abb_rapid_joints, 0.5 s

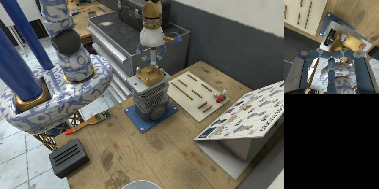R joints 74 6 25 116 -2 59 135, 293 -278 260, 0 1 -100, -100 5 0, 9, tips 0 -12 132, 11 6 132, -11 6 132. Torso joints 578. Base. Camera -11 -678 622, 36 58 -73, 82 -57 -4
MoveAbsJ [73.9,6.3,24.9,115.8,-2.5,58.9,134.9], vmax, fine, tool0;
g_MoveTo 9.2;
Set_thumb [0.0,-12.4,132.1];
Set_index [11.0,6.3,132.2];
Set_middle [-11.1,6.1,132.4];
Set_torso [577.5];
Set_base [0.0,0.0,0.0];

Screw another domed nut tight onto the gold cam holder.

MoveAbsJ [72.0,6.3,23.0,115.9,-2.4,58.9,151.0], vmax, fine, tool0;
g_MoveTo 0.0;
Set_thumb [0.0,-11.4,131.6];
Set_index [8.0,4.8,130.7];
Set_middle [-8.1,5.1,130.9];
Set_base [0.1,0.0,0.0];
